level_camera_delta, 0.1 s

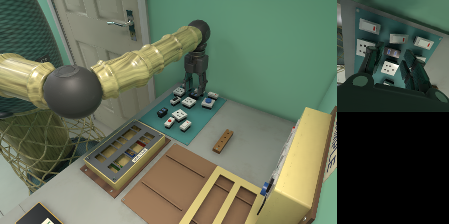R 94 480 734, 0 100 0, 80 0 -60, 50. Camera 1321, -2 64 77, 100 4 0

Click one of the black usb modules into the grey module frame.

R500505500
